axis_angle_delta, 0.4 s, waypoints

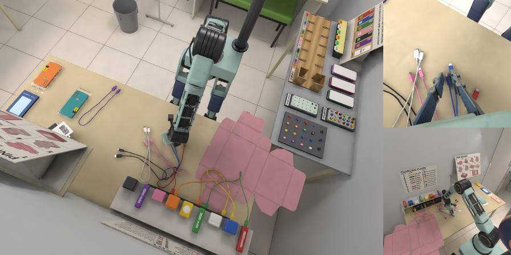R 466 -45 36, -23 -26 -94, -76 65 0, 22. Base. Camera 819 102 1105, -38 -4 -92, -34 93 10

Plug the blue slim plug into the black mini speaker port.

position: 0.1 0.0 -0.4; rotation: 0.33 -0.91 0.26 0.1
base: 0.0 0.0 0.0
